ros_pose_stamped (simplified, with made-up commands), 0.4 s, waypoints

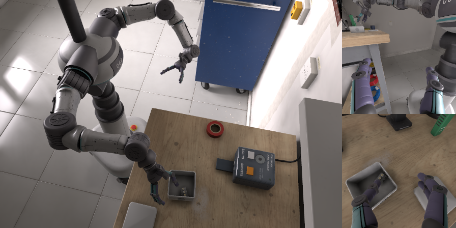R 431 -462 981, 58 -38 -72, -44 -89 11, 60, tips 0 -36 96, 8 35 97, -8 36 97. L 318 72 866, -35 -93 -7, -93 35 -12, 83, tips 0 50 96, 8 -49 97, -8 -49 97. Camera 483 -676 1732, -12 54 -84, 97 22 0
right_pose: {position: {x: 0.4309, y: -0.4621, z: 0.9809}, orientation: {x: 0.907, y: -0.191, z: 0.350, w: 0.137}}
right_gripper: {position: 0.0595}
right_thumb: {thumb_x: 0.0000, thumb_y: -0.0355, thumb_z: 0.0965}
right_index: {index_x: 0.0076, index_y: 0.0347, index_z: 0.0971}
right_middle: {middle_x: -0.0076, middle_y: 0.0359, middle_z: 0.0973}
left_pose: {position: {x: 0.3182, y: 0.0721, z: 0.8659}, orientation: {x: 0.381, y: -0.626, z: 0.421, w: 0.535}}
left_gripper: {position: 0.0832}
left_thumb: {thumb_x: 0.0000, thumb_y: 0.0500, thumb_z: 0.0960}
left_index: {index_x: 0.0076, index_y: -0.0494, index_z: 0.0967}
left_middle: {middle_x: -0.0076, middle_y: -0.0494, middle_z: 0.0967}

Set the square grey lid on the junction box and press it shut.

right_pose: {position: {x: 0.3513, y: -0.5333, z: 0.9684}, orientation: {x: 0.911, y: 0.024, z: 0.410, w: 0.026}}
right_gripper: {position: 0.0832}
right_thumb: {thumb_x: 0.0000, thumb_y: -0.0502, thumb_z: 0.0961}
right_index: {index_x: 0.0076, index_y: 0.0492, index_z: 0.0967}
right_middle: {middle_x: -0.0076, middle_y: 0.0495, middle_z: 0.0969}
left_pose: {position: {x: 0.3182, y: 0.0720, z: 0.8661}, orientation: {x: 0.381, y: -0.626, z: 0.421, w: 0.534}}
